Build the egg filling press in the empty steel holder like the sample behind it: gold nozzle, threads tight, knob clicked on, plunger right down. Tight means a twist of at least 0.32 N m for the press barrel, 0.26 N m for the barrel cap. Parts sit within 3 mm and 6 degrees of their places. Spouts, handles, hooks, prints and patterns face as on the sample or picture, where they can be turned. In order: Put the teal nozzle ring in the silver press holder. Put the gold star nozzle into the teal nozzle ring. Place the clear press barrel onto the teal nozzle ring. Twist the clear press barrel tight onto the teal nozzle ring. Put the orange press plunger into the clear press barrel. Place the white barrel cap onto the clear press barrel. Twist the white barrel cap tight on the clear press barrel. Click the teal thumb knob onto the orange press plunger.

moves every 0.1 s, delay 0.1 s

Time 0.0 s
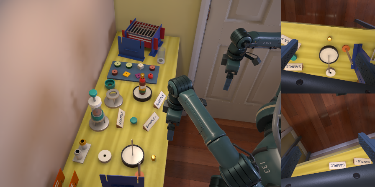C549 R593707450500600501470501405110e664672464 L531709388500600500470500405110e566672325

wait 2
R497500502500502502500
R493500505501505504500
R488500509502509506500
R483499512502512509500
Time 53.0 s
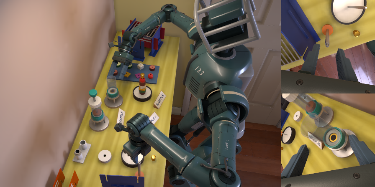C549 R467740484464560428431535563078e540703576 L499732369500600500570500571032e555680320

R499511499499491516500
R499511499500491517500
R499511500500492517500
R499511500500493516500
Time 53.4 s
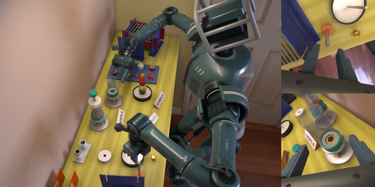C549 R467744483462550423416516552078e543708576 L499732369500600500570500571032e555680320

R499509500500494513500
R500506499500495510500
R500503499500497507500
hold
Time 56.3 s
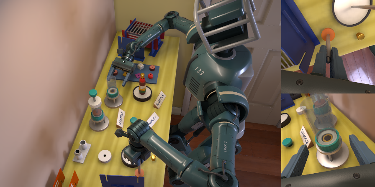C549 R466748483460542419410500545078e544713576 L498738368500600500570500571009e555683319

L499449500500498500500
L500447501500498500500e496481505
L500447502500498500500e496478506
L498452506500498500500
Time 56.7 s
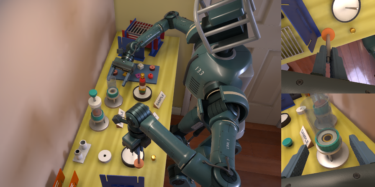C549 R466748483460542419410500545078e545713576 L498716368500600500568500574009e554678320

L495460513
L491472525500498500500
L488484536500498500500
L486493544500498500500e473474524
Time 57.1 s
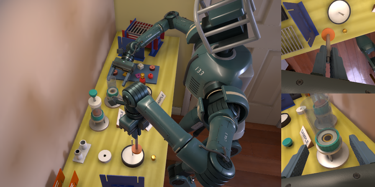C549 R466748483460542419411500545078e544713576 L495700379500600500565500576009e546665327

L484498549500498500500e471474528
L484499551500498500500e470477532
L484500551501498500500e470481534
L483501551501498501500e471484536
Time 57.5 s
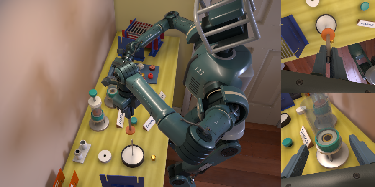C549 R466748483460542419411500545078e544713576 L488700400501600500563500578009e532655341

L483500551500498501500e472486539
L484500551500498500500e474488542
L484500551501498500500
L483500551501498501500
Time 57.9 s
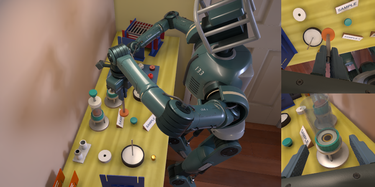C549 R466748483459542419411500545078e544713576 L482700420501600499561500579009e523650354

R500500500 L484500551500498501500
L484499551
L484500551500498500500
L483500551
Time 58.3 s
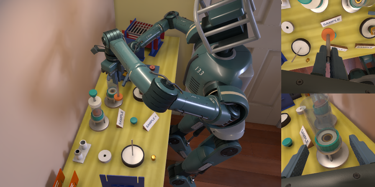C549 R466748483459542419411500545078e544713576 L474700445501600500558500581009e512650381

L483500550500498501500e492505554
L484499549501498501500e496507555
L486499545501498501500
L488500537
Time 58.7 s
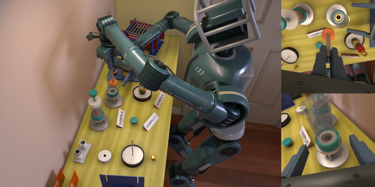C549 R466748483460542419411500545078e544713576 L467700466501600500556499583009e509653405

L491500526500499501500
L495499515
hold
L499500501
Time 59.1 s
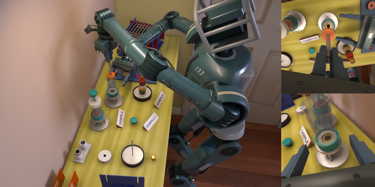C549 R466748483460542419410500545078e544713576 L464700474500600500555500583009e510657415

hold
hold
L500502500
L500505500
L500508499
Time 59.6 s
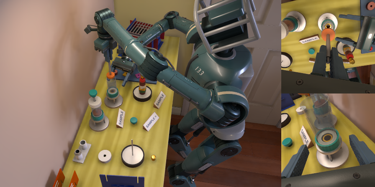C549 R466748483460542419410500545078e545713576 L464700474500600500555500583009e510657415

L500509500
L500509500
L500509500
L500508500
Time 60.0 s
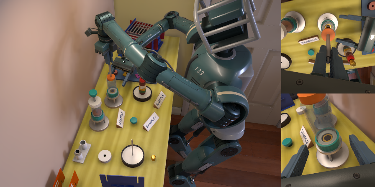C549 R466748483460542419410500545078e545713576 L464704474500600500555500583009e509658414

L500505500
L500503500
hold
hold
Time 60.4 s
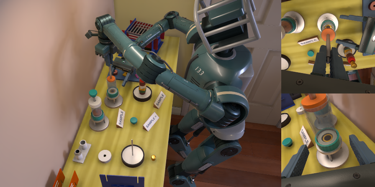C549 R466748483460542419410500545078e545713576 L464706474500600500555500583009e508659413

hold
L500505500
L500511500
L500518500
L500522500
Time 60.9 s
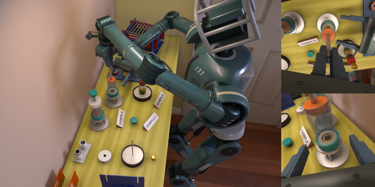C549 R466748483460542419410500545078e545713576 L464709474500600500555500583009e507660412

L500524500
L500524500
L500524500
L500522500
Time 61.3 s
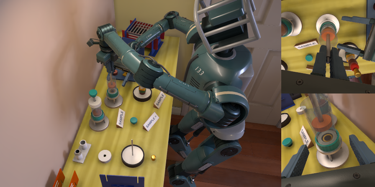C549 R466748483460542419410500545078e545713576 L464719474500600500555500583009e505664411

L500520500
L500518500
L500514500
L500512500
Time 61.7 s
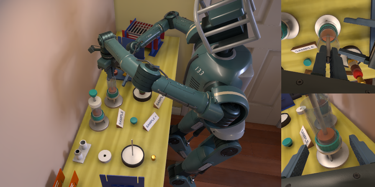C549 R466748483460542419410500545078e544713576 L464726474500600500555500583009e504666410

L499510500
L499508500
L500505500
L500503500500500500517
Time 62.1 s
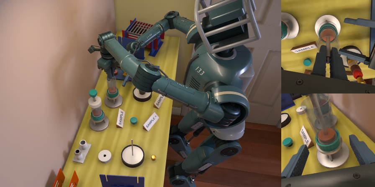C549 R467748483459542419411500545078e544713576 L464726474500600500555500583009e504666410

hold
hold
hold
hold
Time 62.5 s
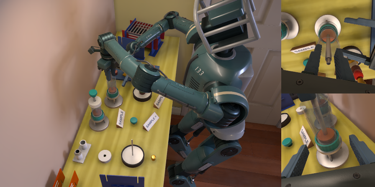C549 R466748483460542419410500545078e544713576 L464727474500600500555500583026e504666410

hold
hold
L500490500
L500481500
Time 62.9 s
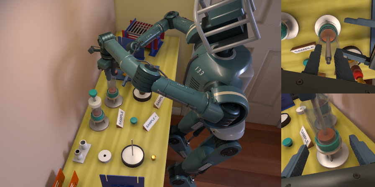C549 R466748483460542419410500545078e545713576 L464725474500600500555500583026e504666410

L501472498
L502468495499499500540
L504474486500498500540e505482488
L506486478500498500540
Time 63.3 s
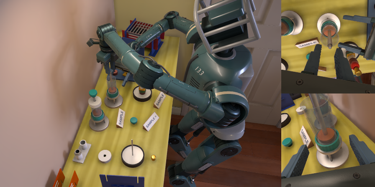C549 R466748483460542419410500545078e545713576 L465713471500600500554500584036e507660408

L508501467500497500539
L511513460500497500500
L513519455500497499500
L513520455500497499500
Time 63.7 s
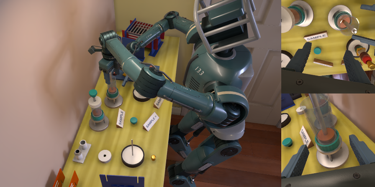C549 R466748483460542419410500545078e545713576 L470717455500600500550500586072e507656390

L513521455500497500500
L512522454500497500500
L507522454499497499500e509503461
L501521455499498499500e509505466
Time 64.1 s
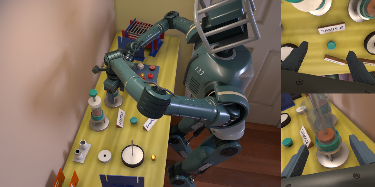C549 R466748483460542419410500545078e545713576 L474725437500600501547500588075e509657374

L494521456500498500500
L488522456500497500500
L484521456499497500500
L482521457499497500500
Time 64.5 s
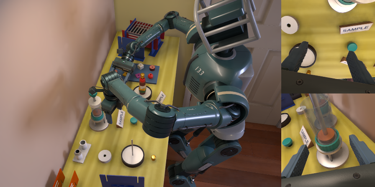C549 R466748483460542419410500545078e545713576 L470735416500600500543500590075e514662357

L481521456500497500500
L482522457500497500500
L484525461499497500500e503513488
L486528467499497500500
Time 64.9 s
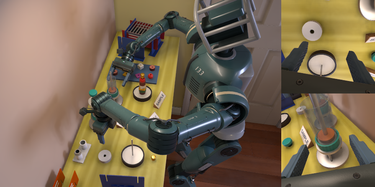C549 R466748483460542419410500545078e545713576 L463744400500600500539500592075e515668351

L490531478500498500500
L494534486500498500500e497523494
L497530493e496521497
L499522498500498501500e497514499
